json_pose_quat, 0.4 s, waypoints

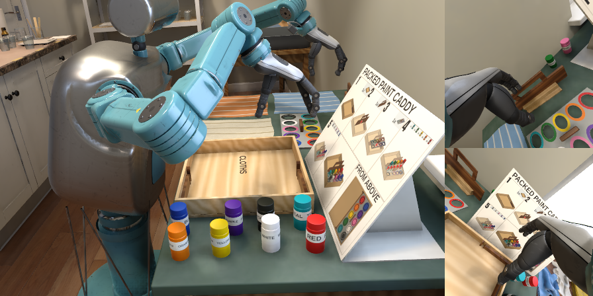R 515 -237 212, 0 0 -100, 100 0 0, 96, tips 15 -12 123, 21 106 124, 4 106 125. L 682 151 193, 0 0 -100, -99 10 1, 62, tips 15 -8 125, 21 -85 125, 4 -85 126. Base. Camera 425 -1063 518, -6 90 -42, 100 4 -7
{"right": {"position": [0.515, -0.237, 0.212], "rotation": [0.001, -0.706, -0.708, 0.000], "gripper": 0.096, "thumb": [0.015, -0.012, 0.123], "index": [0.021, 0.106, 0.124], "middle": [0.004, 0.106, 0.125]}, "left": {"position": [0.682, 0.151, 0.193], "rotation": [0.001, 0.670, -0.743, -0.002], "gripper": 0.062, "thumb": [0.015, -0.008, 0.125], "index": [0.021, -0.085, 0.125], "middle": [0.004, -0.085, 0.126]}, "base": [0.000, 0.000, 0.000]}

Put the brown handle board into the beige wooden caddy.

{"left": {"position": [0.747, 0.140, 0.176], "rotation": [0.001, 0.658, -0.753, 0.000], "gripper": 0.046, "thumb": [0.015, -0.017, 0.125], "index": [0.021, -0.075, 0.125], "middle": [0.004, -0.075, 0.126]}}
